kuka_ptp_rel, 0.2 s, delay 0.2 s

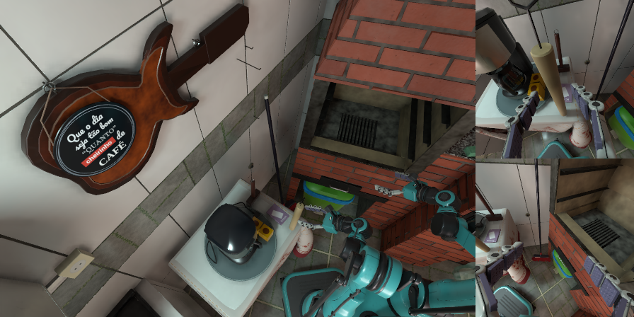R joints 25 1 137 45 62 122, 504 -226 1164, 69 36 -63, 40 -91 -8, 116. L joints -36 17 158 -54 89 89, 416 152 1094, 49 64 -59, 79 -61 -1, 67. Torso joints 264. Camera 57 427 2293, 51 0 -86, -12 -99 -7

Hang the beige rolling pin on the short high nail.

L: PTP_REL {A1 0.85, A2 -0.18, A3 0.15, A4 0.22, A5 -1.12, A6 -1.05}
L: GRIP(60.0)
